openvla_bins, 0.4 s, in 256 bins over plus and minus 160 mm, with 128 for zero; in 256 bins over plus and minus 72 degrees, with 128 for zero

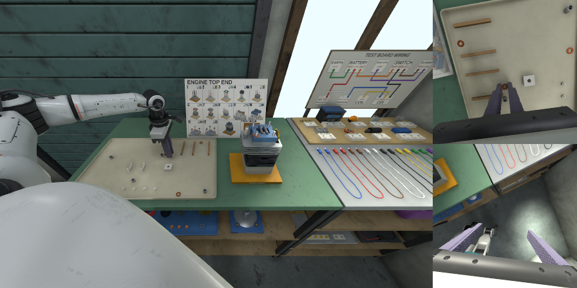R 438 138 157, 0 74 67, 83 38 -42, 128. L -214 43 666, 0 74 67, 0 67 -74, 17. Base. Head 34 42. Camera 506, 0 -74 -67

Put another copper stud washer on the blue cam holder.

128 128 128 128 128 128 255 150 89 90 128 129 128 0 128 128 128 128 128
